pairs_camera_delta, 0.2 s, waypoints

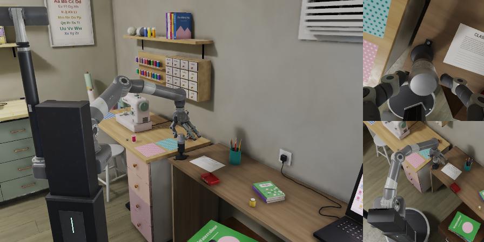R -3 101 2010, 3 95 30, 84 14 -53, 62, tips 0 -44 176, 30 124 157, 0 42 178, -30 124 157. Base. Camera 902, -1 -95 -32

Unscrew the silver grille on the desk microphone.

position x=+0 y=+0 z=+0 rotation rx=+0.2 ry=+23.6 rz=+8.0 grip=+1 thumb thumb_x=+0 thumb_y=+0 thumb_z=+0 index index_x=+0 index_y=+0 index_z=+0 middle middle_x=+0 middle_y=+0 middle_z=+0 ring ring_x=+0 ring_y=+0 ring_z=+0
